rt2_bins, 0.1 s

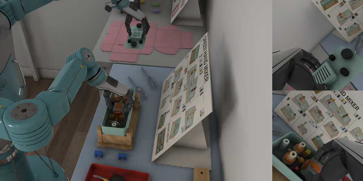R 550 -88 98, 0 0 -100, 99 -15 0, 38, tips 14 20 124, 24 74 125, 6 73 125. L 623 340 146, 1 -3 -100, -99 17 -2, 41, tips 16 -19 124, 24 -75 125, 6 -75 125. Base. Camera 603 -784 768, 1 76 -65, 100 -2 -1

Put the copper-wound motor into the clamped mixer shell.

0 128 128 134 128 128 128 146 128 128 128 128 128 128 128 129 128 128 128 128 128 128 128 184 128 128 128 128 128 128 128 128 128 128 128 128
